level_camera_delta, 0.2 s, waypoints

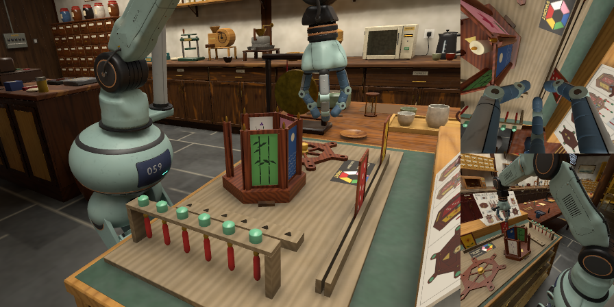R 197 180 692, 6 100 -5, 70 -8 -71, 27, tips 0 -22 147, 18 11 146, -18 11 147. Base. Camera 1212, -2 36 93, 100 6 0

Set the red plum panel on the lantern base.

R522504471497482497501t500500500i500500500m500500500
